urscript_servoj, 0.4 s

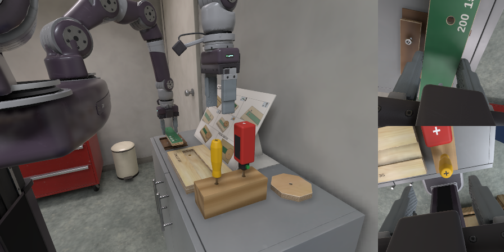R joints -20 21 18 108 0 34 20, 399 -63 1083, -1 0 -100, -1 -100 0, 75. L joints 34 49 32 90 -2 9 -121, 365 394 876, 1 1 -100, -100 -1 -1, 49. Torso joints 841. Base. Camera 192 -465 1183, 29 90 -32, 94 -32 -7
servoj([-0.3520, 0.3705, 0.3092, 1.8803, 0.0080, 0.5882, 0.3545]) # right
rq_move(52) # right
servoj([0.5880, 0.8521, 0.5515, 1.5634, -0.0393, 0.1603, -2.1140]) # left
rq_move(121) # left
set_torso([0.841])
set_base([0.000, 0.000, 0.0000])

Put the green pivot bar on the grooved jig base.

servoj([-0.2683, 0.5467, 0.2737, 1.6775, -0.0023, 0.6384, 0.2879]) # right
servoj([0.3225, 0.8172, 0.5919, 1.6278, -0.0220, 0.0961, -1.8675]) # left
rq_move(148) # left
set_base([0.000, 0.000, 0.0002])
